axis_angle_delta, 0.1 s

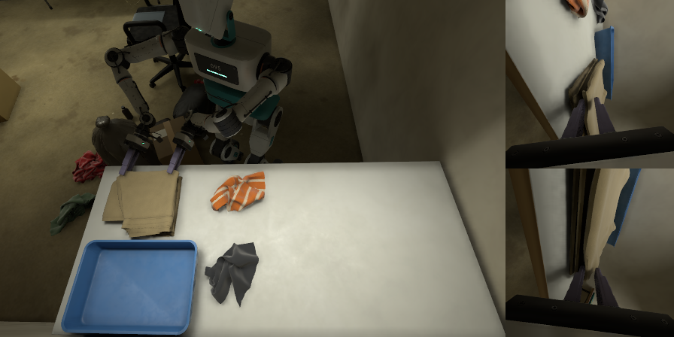R 645 -220 875, 94 10 -32, 30 17 94, 24. L 541 -35 877, 94 10 -31, 29 16 94, 23. Base. Camera 814 584 1869, -40 -27 -88, -48 87 -5

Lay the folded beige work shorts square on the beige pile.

right position: -0.4 -0.1 0.0; rotation: -0.88 -0.40 -0.26 0.1; gripper: 2.4
left position: -0.5 -0.1 -0.2; rotation: -0.19 0.98 -0.07 0.4; gripper: 2.4
base: 0.0 0.0 0.0
